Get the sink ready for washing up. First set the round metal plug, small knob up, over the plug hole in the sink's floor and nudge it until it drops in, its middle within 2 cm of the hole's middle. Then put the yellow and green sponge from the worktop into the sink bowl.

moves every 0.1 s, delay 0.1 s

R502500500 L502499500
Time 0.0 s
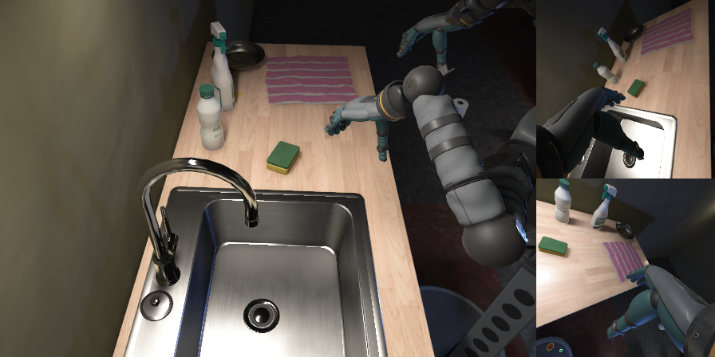C547 R593633471500600500439500579096t515488623i521606624m504606625r487607622l472604602e663603488 L548644412500600500561500421096t515512623i521394624m504394625r487393622l472396602e580624334

hold
Li501500500r500511501l500502501
Li502500500m501500500r500542494l502524507
Li502500500m502500500r502563467l506554496
Lr503551448l507561468
Ll505539455
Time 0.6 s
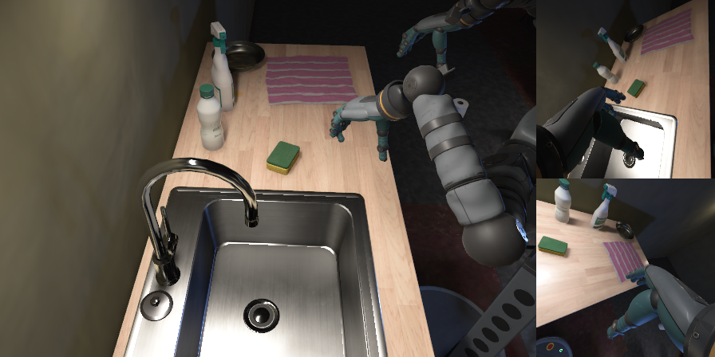C547 R593633472500600500439500579096t515488623i521606624m504606625r487607622l472604602e663603488 L548644412500600500561500421096t515512623i523395624m505394625r488450603l476437606e580624334

Ll501511465
Ll500500486
Li501502501r500499495l500499493
L499503495501498500500t500494501i500509501m500506500
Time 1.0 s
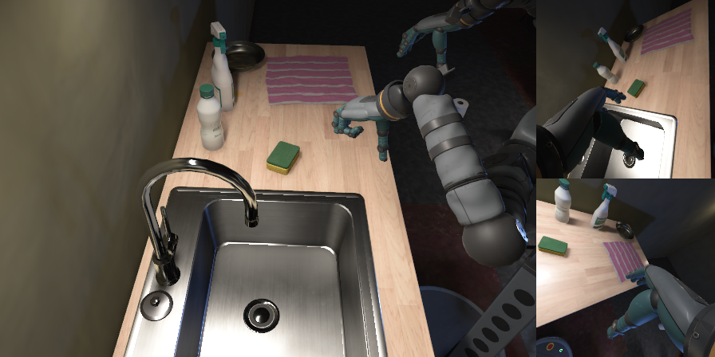C547 R593633472500600500439500579096t515488623i521606624m504606625r487607622l472604602e663603488 L548644412500600500561500421096t515512623i523394624m506394625r490461570l478462563e580624334

L494508488502496499500t500489501i500514501m500512500
L488513478503492498500t500489501i500512500m500512500
L482518470504489498500t500488500i500510500m500512500
L478522464505486498500t500487500i500511500m500512500
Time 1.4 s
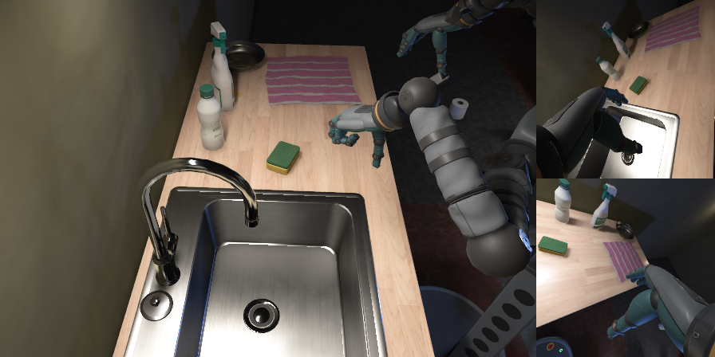C547 R593633472500600500439500579096t515488623i521606624m504606625r487607622l472604602e663603488 L543648405502600504568501427079t515501624i523409625m506406625r490460566l478461559e585629329

L476524462505485497500t500488500i500511500m500512500
L475525461505485497500t500493500i500504500
L474525461506485498500t500490500i500503500r500500499
L473524461506484499500t500499500i500503500m500502500r500500499
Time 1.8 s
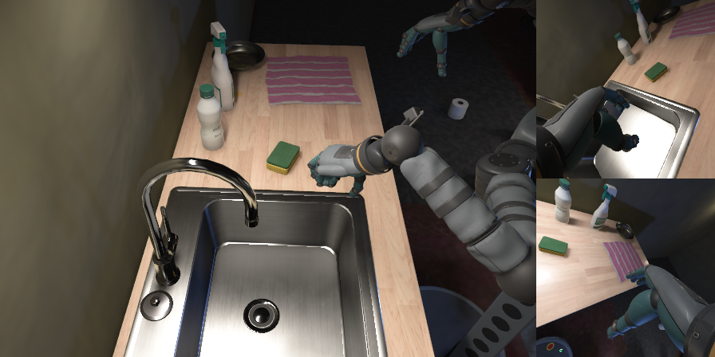C547 R593633471500600500439500579096t515488623i521606624m504606625r487607622l472604602e663603488 L532659389505599514583503444055t515488624i523419626m506419625r490460566l478461559e595634324

L472522461506484499500t500497500m500504500r499500500
L471521462507484500500t500491499i500505499m500506499r500500499
L469521463507484500500t501479496i499510498m500511497r500500497l501499498
L468519464506484500500t500497500i500502500m500502500r501500500l501500500
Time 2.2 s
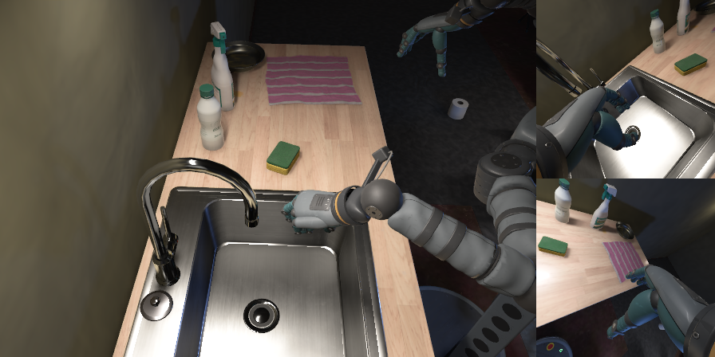C547 R593633471500600500439500579096t515488623i521606624m504606625r487607622l472604602e663603488 L518669373502597525594506466041t515480624i523424625m506424625r490460565l478461559e597638322

L467517465506485501500t500507501i501496501m501497501r500500501
L465516467507485502500i501494501
L463515468507484502500l500500501
L461513470507483502500m500499500
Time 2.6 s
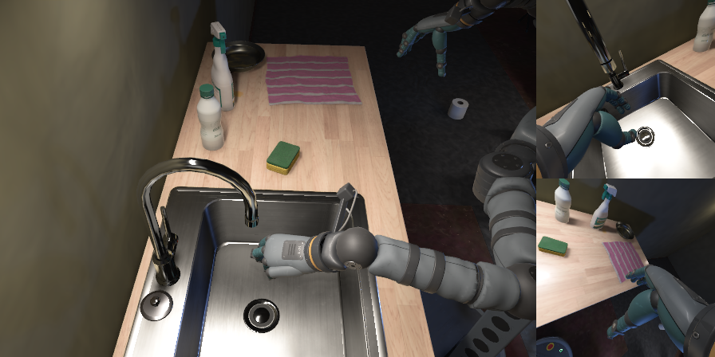C547 R593633471500600500439500579096t515488623i521606624m504606625r487607622l472604602e663603488 L501677358495593535599509490044t515482624i524423625m507423625r490460566l479461559e591642324

L460511472507483503500t500501500
L459509475506483503500
L459507478506483504500
L460506481506483505500
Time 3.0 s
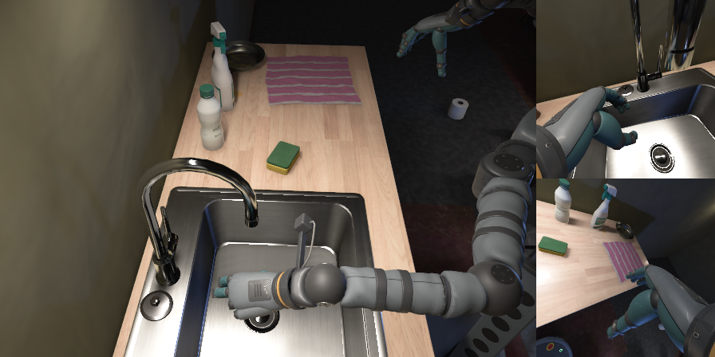C547 R593633471500600500439500579096t515488623i521606624m504606625r487607622l472604602e663603488 L482683346483589542598511517046t515483624i524423625m507423625r490460566l479461560e580645329

L462506485506484505500
L464505489506484505500
L466503493506483506500
L469502499506483506500
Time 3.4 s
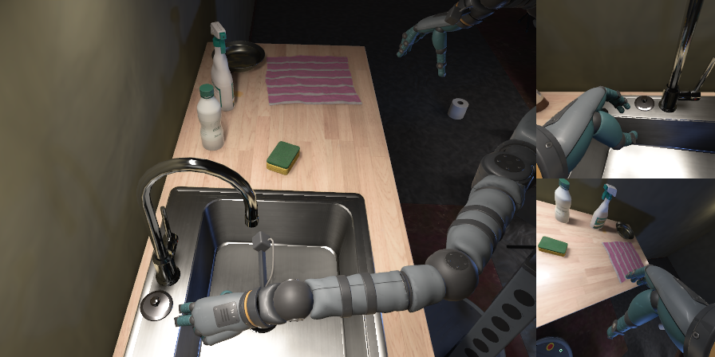C547 R593633471500600500439500579096t515488623i521606624m504606625r487607622l472604602e664603488 L464686340466583544590515541046t515483624i524423625m507423625r490460566l479461560e568648338

L472503503506483506500
L475503507505483507500
L478504510504483507500
L481504514504484507500
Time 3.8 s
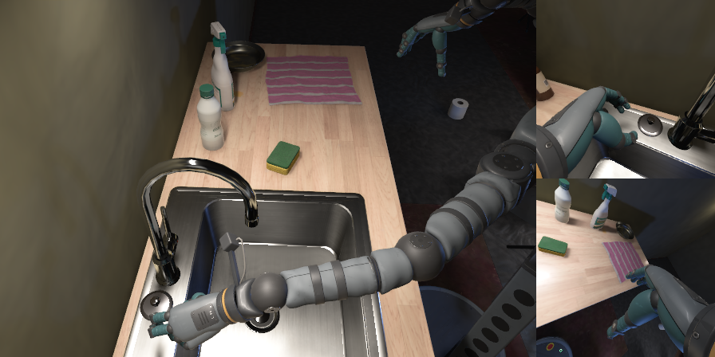C547 R593633472500600500439500579096t515488623i521606624m504606625r487607622l472604602e664603488 L451688341448576539575518564046t515483624i524423625m507423625r490460566l479461560e560649347

L484504516504485507500
L487505517503488506500
L489504517502492504500
L493503513501495502500
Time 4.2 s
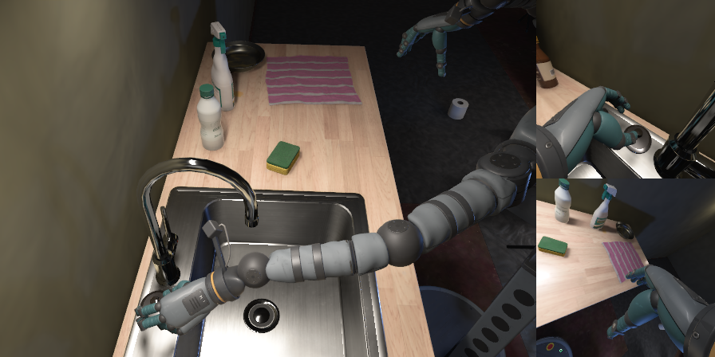C547 R593633472500600500439500579096t515488623i521606624m504606625r487607622l472604602e664603488 L442690347435569531560521578046t515483624i524423625m507423625r490460566l479461560e555652356

L499501506
hold
hold
hold
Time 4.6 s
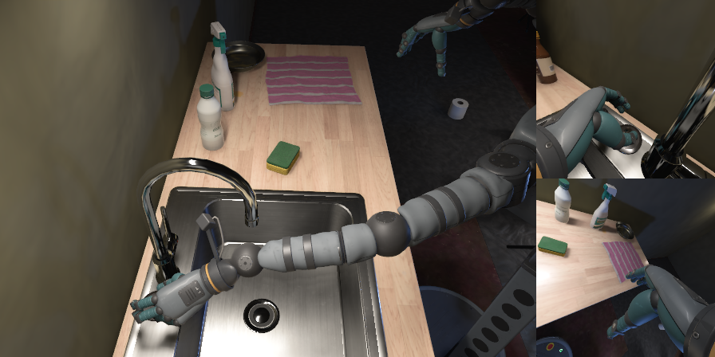C547 R593633471500600500439500579096t515488623i521606624m504606625r487607622l472604602e664603488 L441691350433568530557521580046t515483624i524423625m507423625r490460566l479461560e553653359

hold
L505508504t500498500i500502500m500502500
L506516507500500501500t500495500i500505500m500505500
L506517506i500505500
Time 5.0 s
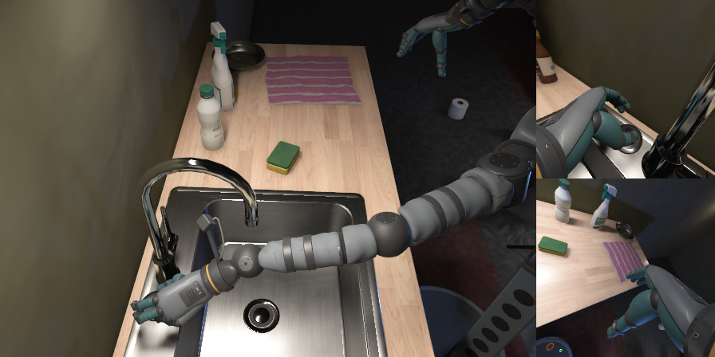C547 R593633472500600500439500579096t515488623i521606624m504606625r487607622l472604602e664603488 L441694351433568530557521580042t515482624i524425625m507425625r490460566l479461560e554654358

L505514504t500496500i500505500m500505500
L504508501t500496500i500505500m500505500
Lt500496500i500505500m500505500
Lt498496500i500505500m500505500
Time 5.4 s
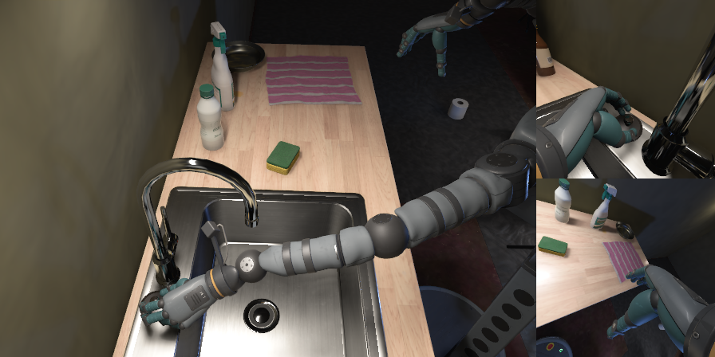C547 R593633472500600500439500579096t515488623i521606624m504606625r487607622l472604602e664603488 L442698351433568530557521580032t517477624i524430625m506430625r490460566l479461560e553655359

L503499501t498496500i500505500m500505500
Lt498496500i500505500m500505500
Lt498495500i500501500m500505500
Lt499495500m499500500
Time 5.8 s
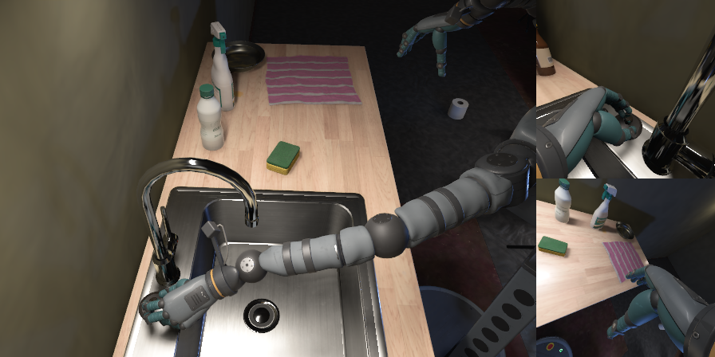C547 R593633471500600500439500579096t515488623i521606624m504606625r487607622l472604602e663603488 L442699351433568530557521580023t516473625i524435626m507436625r490460566l479461560e553655359

Lt499495500m500499500
Lt499495500
Lt499495500
Lt499499500i500501500m500501500
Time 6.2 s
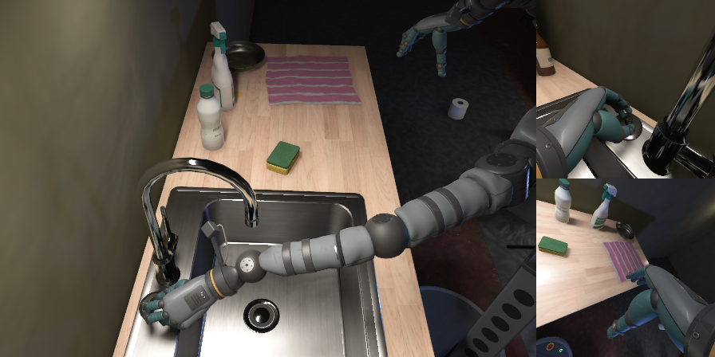C547 R593633472500600500439500579096t515488623i521606624m504606625r487607622l472604602e663603488 L442699352433568530557521580018t515468625i524434626m506436625r490460566l479461560e553655359

Lt500496498i499504499m500503499l500500499
Lt500493497i499506498m500505498r500500497l500500497
Ll501500497
L504496500i500503499m500503499r500500497
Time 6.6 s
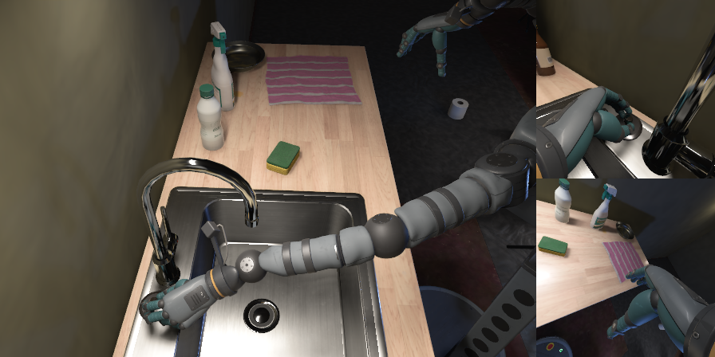C547 R593633471500600500439500579096t515488623i521606624m504606625r487607622l472604602e664603488 L441699352433568530557521580016t515467624i524436625m507437625r490460564l479461558e553655359

L504490500t501494499r500500497l501499497
L504484500
L504480500r500500497
L503484501r500499498l500499499
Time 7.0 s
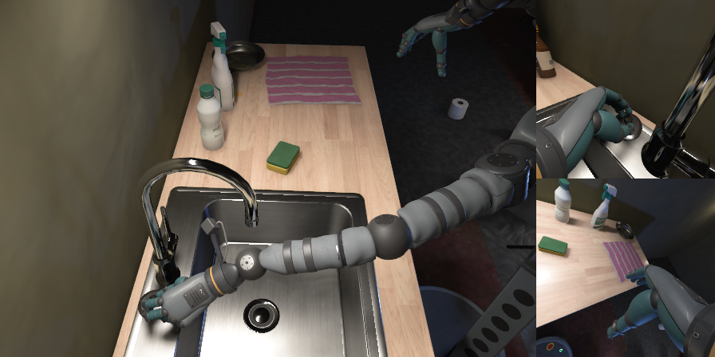C547 R593633471500600500439500579096t515488623i521606624m504606625r487607622l472604602e664603488 L442694352433568530557521580016t515467624i524436625m507437625r490460561l479460555e554653356

L503492501
hold
hold
L503499500
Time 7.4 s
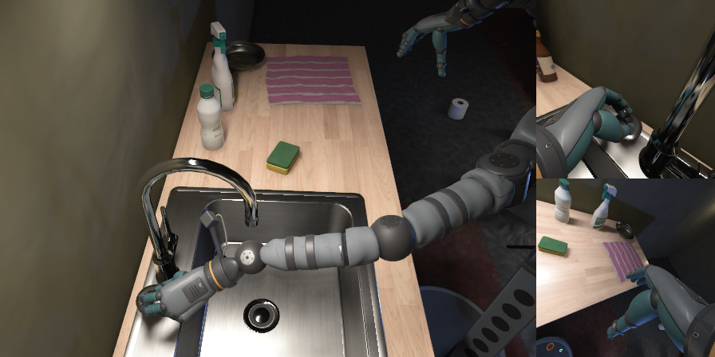C547 R593633472500600500439500579096t515488623i521606624m504606625r487607622l472604602e664603488 L442691352433568530557521580016t515467624i524436625m507437625r490459559l479459554e555652356

hold
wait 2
L508496493500497500500
L515494484500494499500
L523492473499491497500
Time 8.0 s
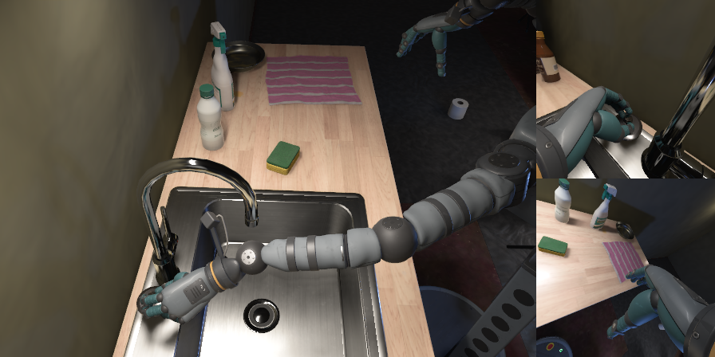C547 R593633472500600500439500579096t515488623i521606624m504606625r487607622l472604602e664603488 L444690348432568527553521582016t515467625i524436625m507437625r490459559l479459554e557651352

L528491467498489496500
L532493464498486495500t502493498r499499499l500500499
L534496466498484495500t502492498i499503500m499504499
L533500472498484495500t502491498r500499498
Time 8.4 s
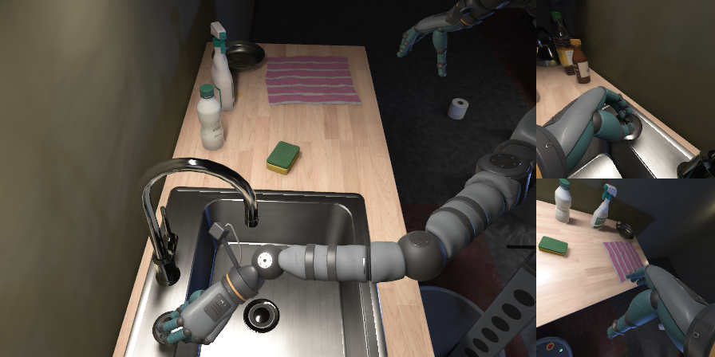C547 R593633471500600500439500579096t515488623i521606624m504606625r487607622l472604602e664603488 L456688332433574510537521591016t516467624i524436625m506437625r490458559l479459553e564647342

L532506480498483494500i499505499r500499498l500499499
L529514491498483493500l500499498
L525521502499483493500r500499498
L520528515499485493500
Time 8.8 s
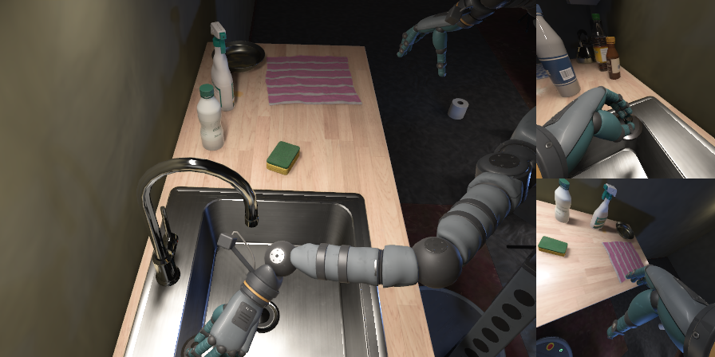C547 R593633471500600500439500579096t515488623i521606624m504606625r487607622l472604602e664603488 L469694326440579492514521597015t516466625i524436626m506437625r490457557l478458551e566646340

L515533526499488492500
L508532536500492492500
L504528542500497492500
L505521547500503491500
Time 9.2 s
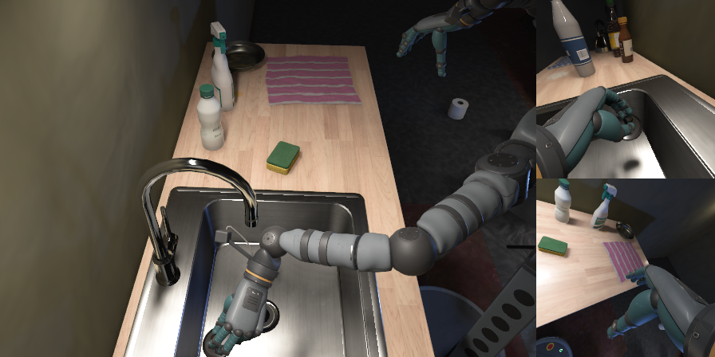C547 R593633472500600500439500579096t515488623i521606624m504606625r487607622l472604602e663603488 L473708340451586484504521598015t516467625i524436625m506437625r490457556l478458551e558651350

L507514548500508490500
L512511543499512490500
L517512536498515491500
L522516528498516491500t500492497
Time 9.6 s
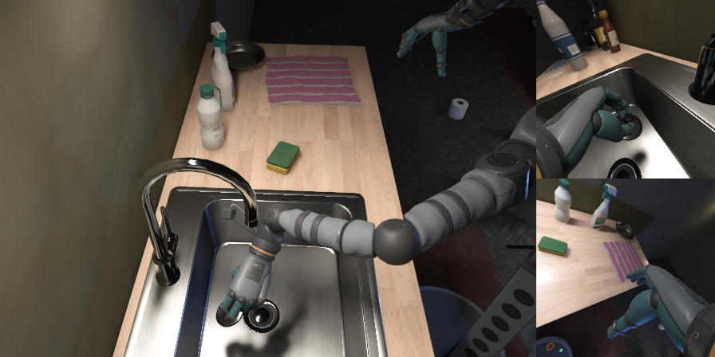C547 R593633472500600500439500579096t515488623i521606624m504606625r487607622l472604602e664603488 L479714359461592489524521595015t516467625i524436625m506437625r490457556l478458551e556652353

L525521522498515491500
L524526518498514492500
L522530514497512493500
L516530509498508496500
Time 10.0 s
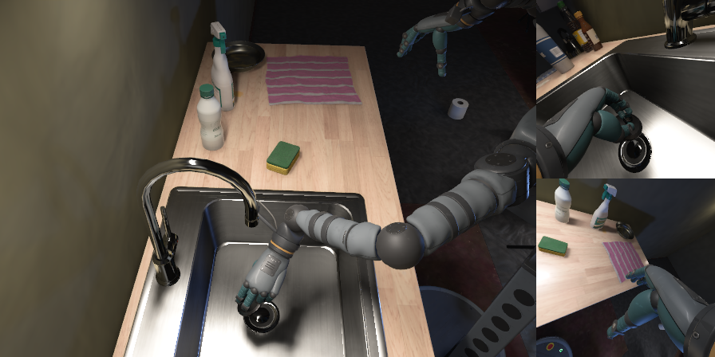C547 R593633471500600500439500579096t515488623i521606624m504606625r487607622l472604602e663603488 L489726367471595492546521586015t515467624i524436625m506437625r490457556l478458551e557653352

L510528505499504498500
L505522502e493505511
L503515500
L504508499500500500500
